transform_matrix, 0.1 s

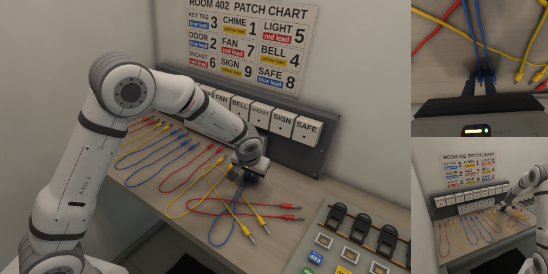R 530 -366 16, 41 -13 -90, 31 95 0, 20. Camera -184 -403 608, 81 23 -53, 29 -96 2
matrix: -0.860 0.306 0.409 0.530 0.276 0.952 -0.132 -0.366 -0.430 -0.001 -0.903 0.016; gripper: 0.020

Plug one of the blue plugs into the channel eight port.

matrix: -0.859 0.306 0.410 0.530 0.276 0.952 -0.133 -0.366 -0.431 -0.001 -0.902 0.017; gripper: 0.000
